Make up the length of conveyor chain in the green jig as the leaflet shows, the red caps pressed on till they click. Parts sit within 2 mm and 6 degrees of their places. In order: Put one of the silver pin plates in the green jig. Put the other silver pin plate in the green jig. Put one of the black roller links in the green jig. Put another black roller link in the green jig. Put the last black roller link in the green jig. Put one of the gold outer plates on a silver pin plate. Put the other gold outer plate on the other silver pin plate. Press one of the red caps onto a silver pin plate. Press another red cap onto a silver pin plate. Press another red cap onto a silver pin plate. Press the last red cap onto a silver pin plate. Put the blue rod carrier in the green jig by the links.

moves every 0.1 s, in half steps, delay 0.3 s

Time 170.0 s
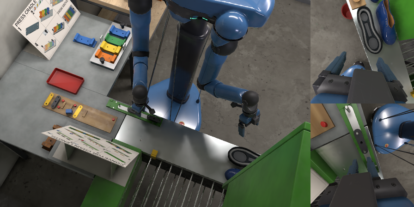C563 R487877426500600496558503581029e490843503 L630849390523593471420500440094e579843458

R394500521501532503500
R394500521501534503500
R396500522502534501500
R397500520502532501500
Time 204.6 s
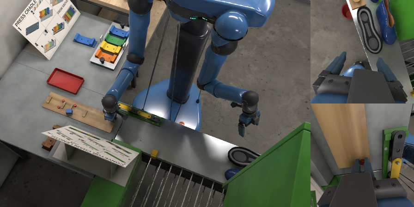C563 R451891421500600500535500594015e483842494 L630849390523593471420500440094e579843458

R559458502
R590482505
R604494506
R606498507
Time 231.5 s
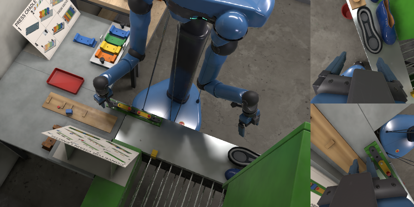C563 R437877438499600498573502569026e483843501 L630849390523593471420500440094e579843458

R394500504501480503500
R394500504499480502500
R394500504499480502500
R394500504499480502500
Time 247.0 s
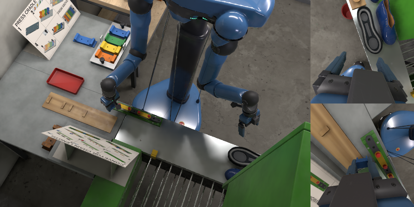C563 R452876433497600494568507573032e487843504 L630849390523593471420501440094e579843458

R585512501497470501500
R553522500498480499500
R523528500
R507520498500498500500
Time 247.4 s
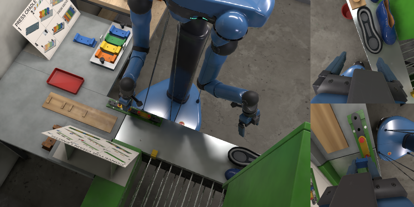C563 R474876433495600492546509588032e490844512 L630849390523593471420501440094e579843458

hold
hold
hold
hold
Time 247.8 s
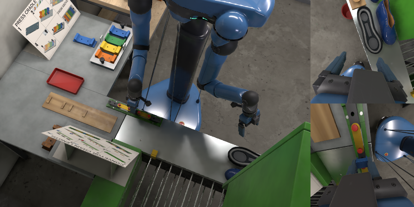C563 R481881433496600491538510592032e490843515 L630849390523593471420500440094e579843458

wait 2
R502504501
R501508503
R501510503
R500508500
R499504497
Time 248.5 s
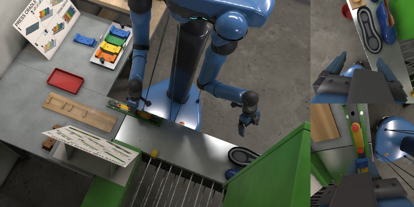C563 R481882433496599491538510592032e490843516 L630849390523593471420500440094e579843458

R498502495501500498500
R498502495506500496500
R499502497513500494500
R500506500513500494500
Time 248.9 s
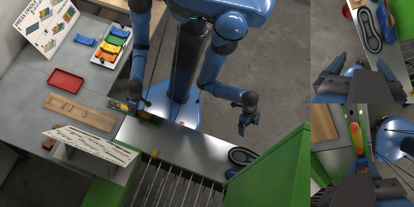C563 R481883433496600491538510592032e490843516 L630849390523593471420500440094e579843458

R500508500510500497500
R500510500
R501510503
R501506503
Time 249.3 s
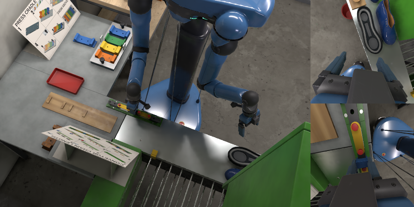C563 R481884433500600498538502592032e490844511 L630849390523593471420500440094e579843458

hold
hold
R500500500500500500515
hold
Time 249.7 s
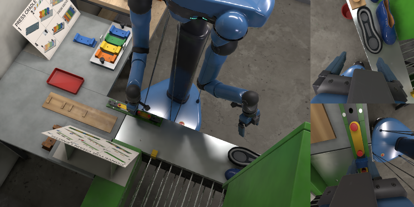C563 R481886433500600500538500592032e490844511 L630849390523593471420500440094e579843458

hold
hold
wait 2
R500500500
hold
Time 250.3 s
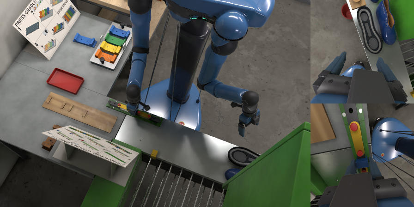C563 R481886433500600500538500592046e490844511 L630849390523593471420500440094e579843458

hold
R500484500500500500540
R500466500498500499540
R501448498492500499540
R500432496484500503540
R498422495477500504540
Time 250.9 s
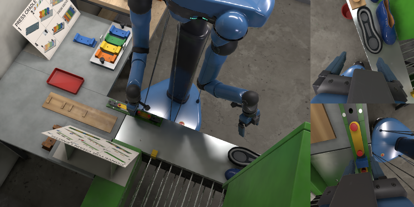C563 R481885433500600500538500592047e490844510 L630849390523593471420500440094e579843458

R498422493473500503527
R500438494476500502500
R500458496484500503500
R499478497491500501500
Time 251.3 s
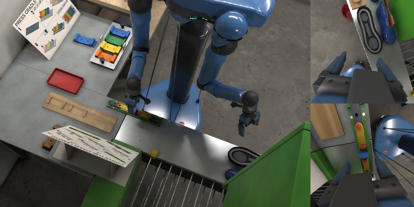C563 R481871432499599488538512592081e490844512 L630849390523593471420501440094e579843458

hold
hold
hold
hold
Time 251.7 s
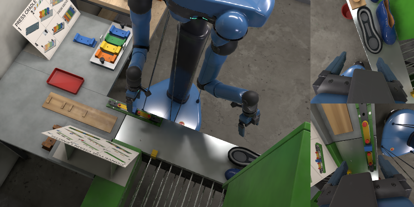C563 R481861431497597475538524589094e490844514 L630849390523593471420500440094e579843458

hold
hold
hold
hold
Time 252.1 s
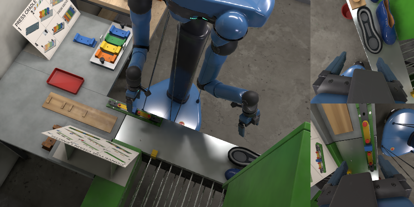C563 R481861431497597475538524589094e490843515 L630849390523593471420500440094e579843458

hold
hold
hold
hold
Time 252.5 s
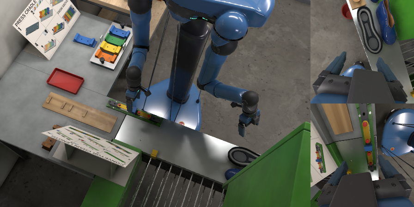C563 R481861431497597475538524589094e490843515 L630849390523593471420500440094e579843458

done
